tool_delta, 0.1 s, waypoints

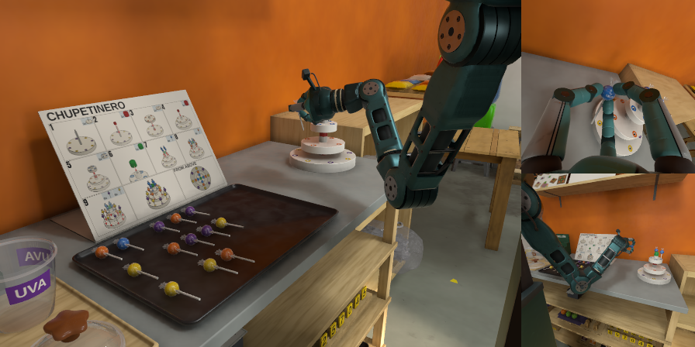R 111 206 1173, -45 25 86, 89 0 46, 18, tips 0 -18 152, 15 9 153, -15 9 152. Base. Camera 1237, 0 33 94, 100 1 0

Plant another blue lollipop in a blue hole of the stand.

R508529507495509501486t500509496i490493495m510493495 B501500500
